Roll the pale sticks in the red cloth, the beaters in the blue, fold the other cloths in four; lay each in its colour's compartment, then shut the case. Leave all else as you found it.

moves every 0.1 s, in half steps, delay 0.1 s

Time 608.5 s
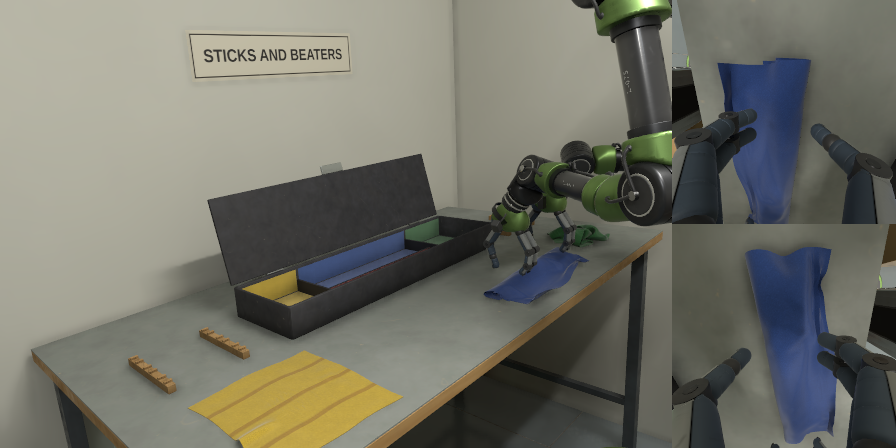C514 R638609590500600500568500427073t500454646i512545646m488545647e734551557 L602610554500600500432500573059t500539645i512463647m488462646e632550457

hold
R501502499 L500504500
R500502497
R502504496 L500504500
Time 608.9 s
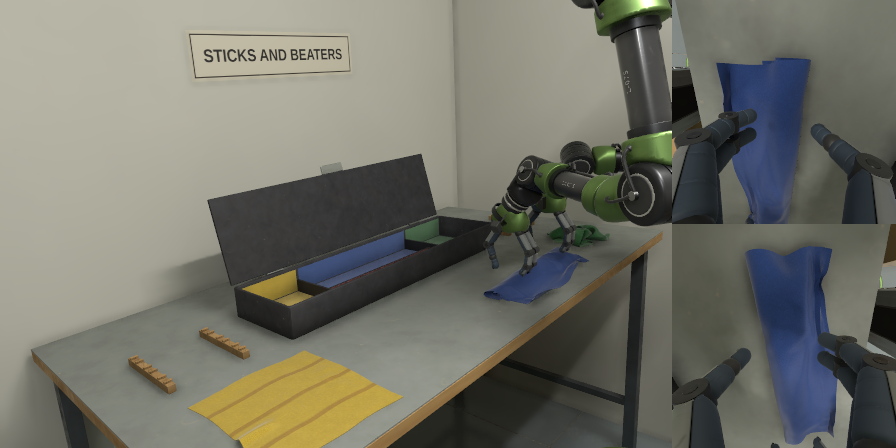C514 R638609590500600500568500427073t500454646i512545646m488545647e734551557 L602610554500600500432500573059t500539645i512463647m488462646e632550457

hold
R501502499 L500502500
R501502499 L500502500
L499504501
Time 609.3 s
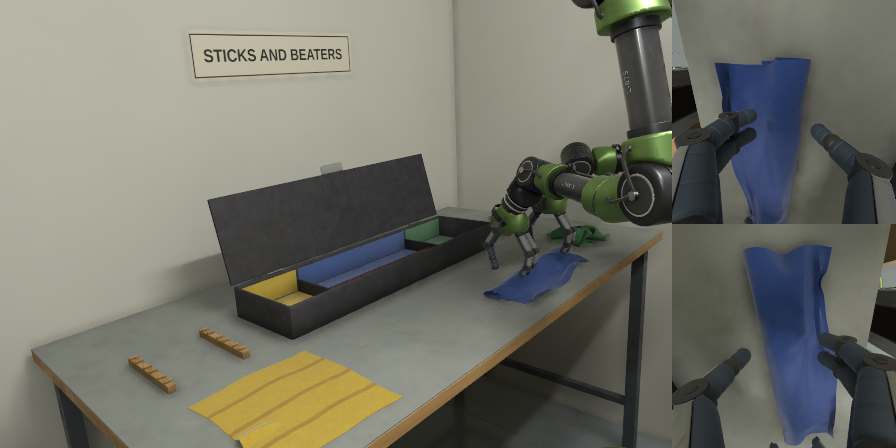C514 R638610589500600500568500427073t500454646i512545646m488545647e734551557 L602611554500600500432500573059t500539645i512463647m488462646e632550457

R501504499
L500502500
R501504499 L500502500
L500504500
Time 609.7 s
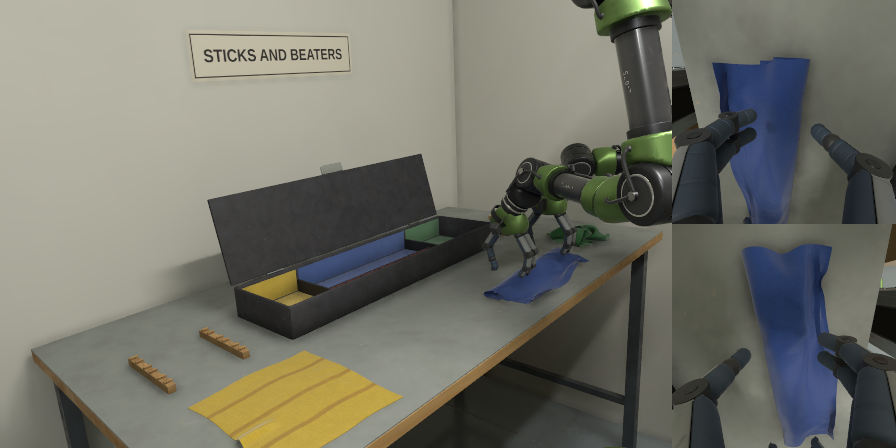C514 R638611589500600500568500427073t500454646i512545646m488545647e734551557 L601612555500600500432500573059t500539645i512463647m488462646e632550458

R501504499 L500508500
R501508499 L500512500
R501512499 L500518500
R501518499 L500520500
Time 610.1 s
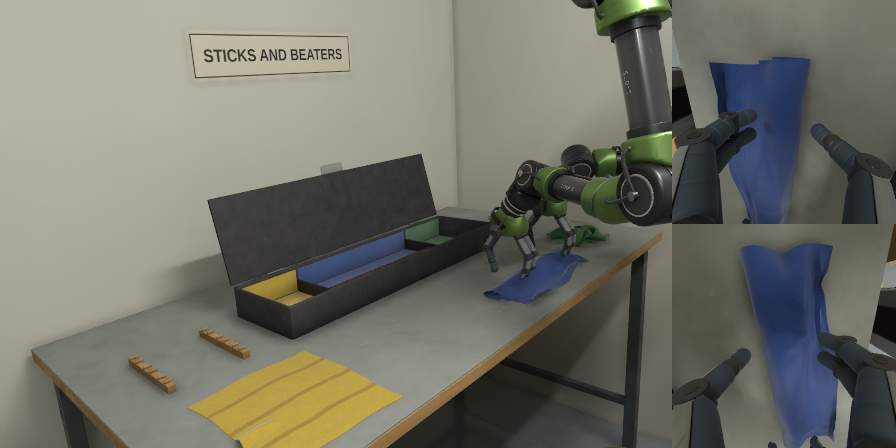C514 R639612589500600500568500427073t500454646i512545646m488545647e735551557 L601613555500600500432500573059t500539645i512463647m488462646e632550458

R500520497 L501520499
R499524499 L501518499
R499524499 L501520499
R500524500 L500520500
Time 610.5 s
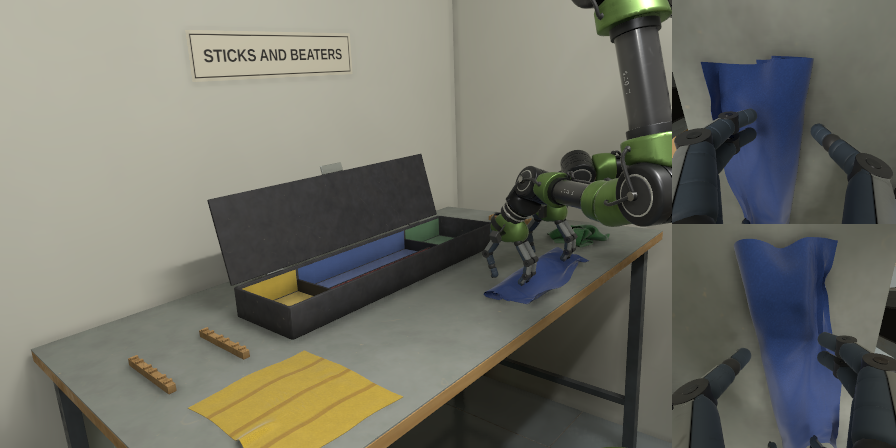C514 R638616589500600500568500427073t500454646i512545646m488545647e734551557 L601617555500600500431500573059t500539645i512463647m488462646e632551458

R501524499 L500520500
R501522499 L500520500
R501522499 L501518499
R500518500 L500514500
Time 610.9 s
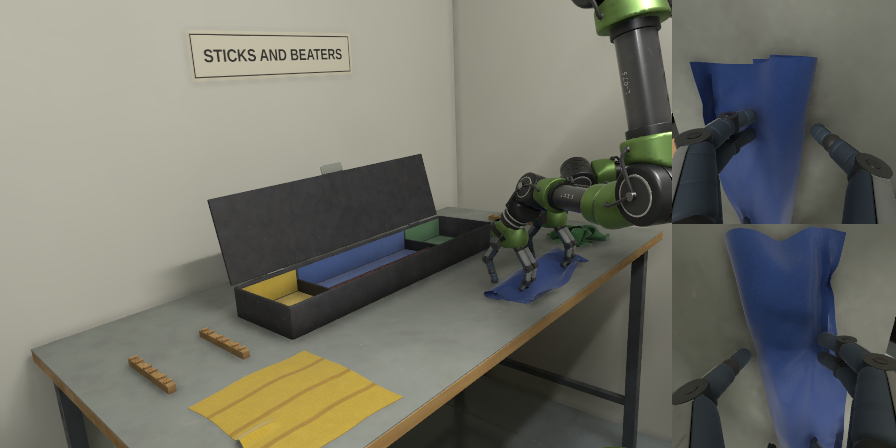C514 R638620589500600500568500427073t500454646i512545646m488545647e734551557 L601621555500600500432500573059t500539645i512463647m488462646e632551459

hold
R503506500 L500504500
hold
hold
hold
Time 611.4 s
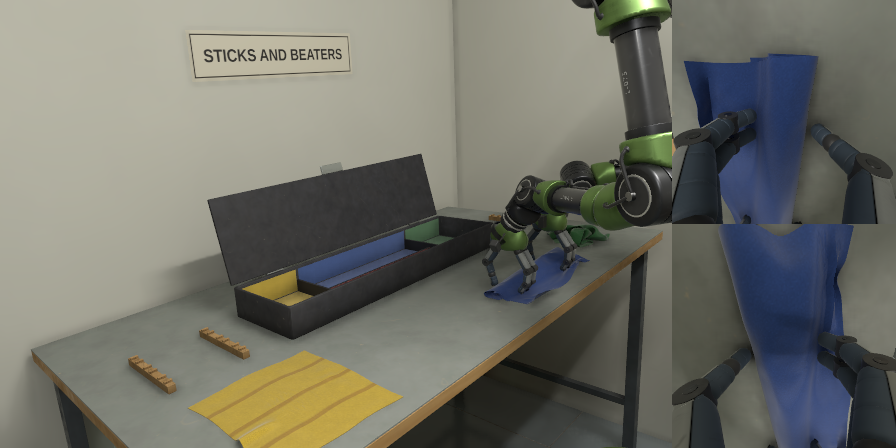C514 R639622589500600500568500427073t500454646i512545646m488545647e734551557 L601622555500600500432500573060t500539645i512462646m488462646e632551459

R500500500t500504500i500496500m500496500 Lt500496500i500504500m500504500
Ri500495500m500495500 Lt500495500i500505500m500505500
Rt500504500i500495500 Lt500495500
Rt500505500i500495500m500495500 Lt500495500i500505500m500505500
Rt500505500i500495500m500495500 Lt500495500i500505500m500505500
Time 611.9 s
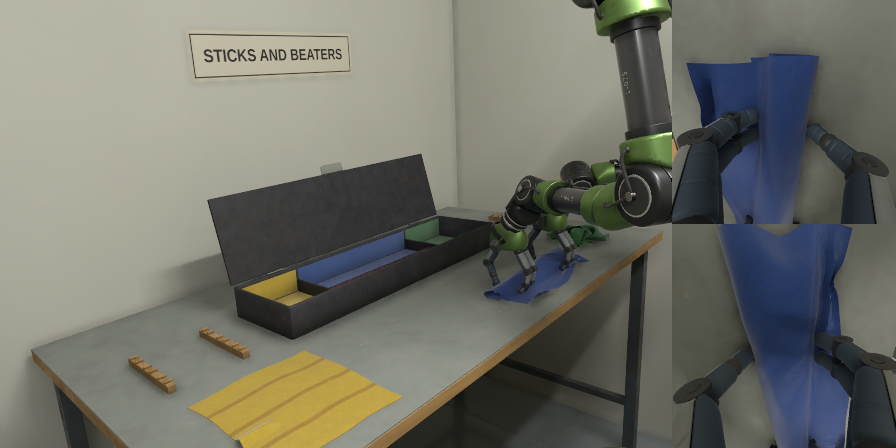C514 R639622589500600500568500427064t500459646i512540646m488540647e733551557 L601622555500600500432500573050t500534645i512466646m488466646e632551459

Rt500505500i500495500m500495500 Lt500495500i500505500m500505500
Rt500505500i500495500m500495500 Lt500495500i500505500m500505500
Rt500505500i500495500m500495500 Lt500495500i500504500m500505500
Rt500505499i500495500m500495500 Lt500495500i500505500
